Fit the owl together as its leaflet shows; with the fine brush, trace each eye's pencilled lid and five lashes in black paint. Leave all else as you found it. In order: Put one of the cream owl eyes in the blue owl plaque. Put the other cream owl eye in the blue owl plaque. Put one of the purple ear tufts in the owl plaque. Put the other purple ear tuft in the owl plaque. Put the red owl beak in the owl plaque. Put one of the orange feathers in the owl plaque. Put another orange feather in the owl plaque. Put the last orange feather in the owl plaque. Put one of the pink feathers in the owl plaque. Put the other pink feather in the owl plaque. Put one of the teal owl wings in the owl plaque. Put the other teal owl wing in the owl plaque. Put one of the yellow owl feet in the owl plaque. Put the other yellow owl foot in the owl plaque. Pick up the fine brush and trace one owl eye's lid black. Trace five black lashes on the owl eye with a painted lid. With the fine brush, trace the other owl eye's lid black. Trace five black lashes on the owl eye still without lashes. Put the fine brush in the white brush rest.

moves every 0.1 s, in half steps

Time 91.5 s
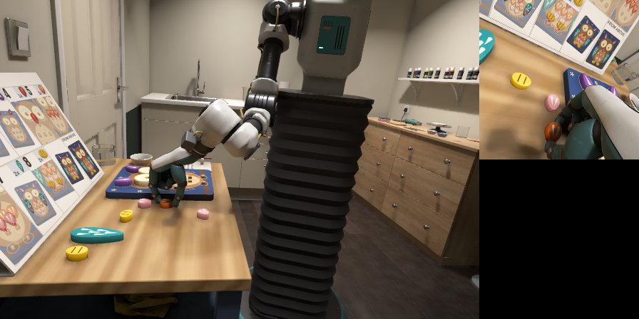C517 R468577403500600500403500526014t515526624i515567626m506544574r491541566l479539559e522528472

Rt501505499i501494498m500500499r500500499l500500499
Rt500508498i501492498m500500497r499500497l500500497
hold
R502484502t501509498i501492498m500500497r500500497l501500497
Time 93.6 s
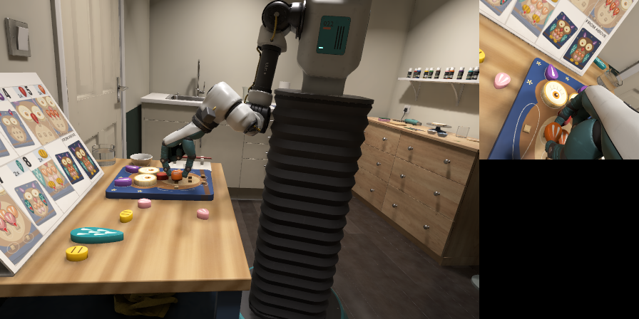C517 R468569429500600500400500505014t515526624i515565626m507545563r490542556l478541551e521538501

R502510498500504500500
R502508500
R502506500500500500500
R502504500
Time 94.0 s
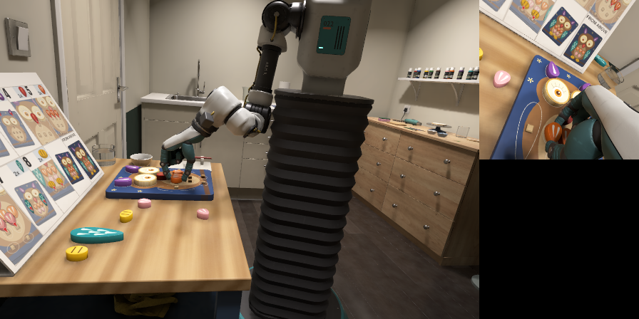C517 R468571429500600500400500507014t515526624i515565626m507545563r490542556l478541551e522538501

R502502500
hold
hold
hold
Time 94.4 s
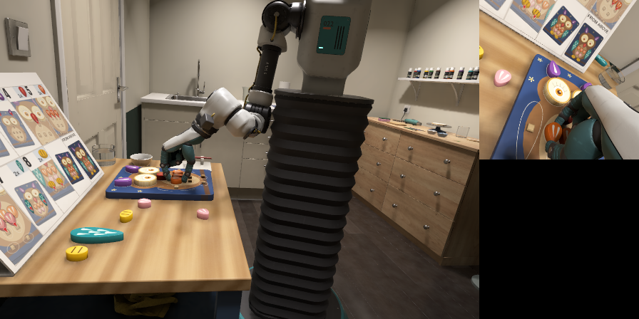C517 R468572429500600500400500507014t515526624i515565626m507545563r490542556l478541551e522538501

R504498500t501504499i501496499
Rt500501500i500499500
R506498500t500498500i500502500
R504494500t500496500i500504500
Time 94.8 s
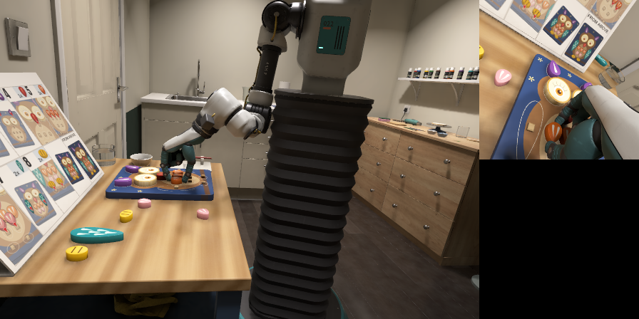C517 R468572429500600500400500507016t515525624i515567626m507545563r490542556l478541551e522538501

R502476500t500495500i500504500
R502458496500494500500t500498500
R511458478500474500500i500502500m500499504r500500503l500500502
R525474461500454500500m500499506r500499503l500499503
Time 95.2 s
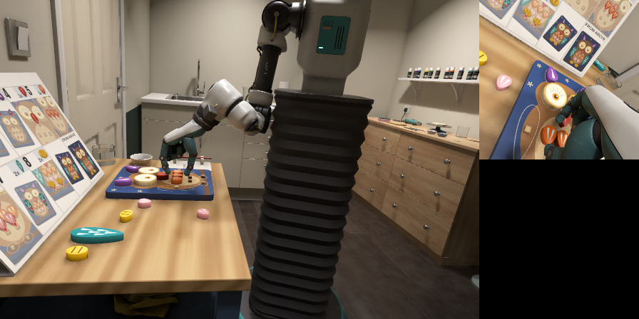C517 R468567428500600500400500504021t515522624i515571626m507545563r490542556l478541551e522538500

R535486447500440500500m500500506r500498507l500498506
R538494443500436500500m499500506
R538496441500432500500m499499505r500500504l500500503
R538498443500432502500m500500502r500500502l501500502
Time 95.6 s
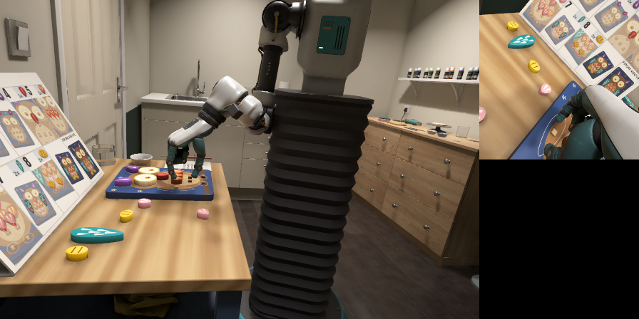C517 R475565418500600500407500463021t515522624i515572626m506544571r490540563l478539557e526538499

R538498443500432502500m500500502r500500502
R538498443500432500500l501500502
R538496443500432500500r500500501
R538498443498434500500m500500501l500500501
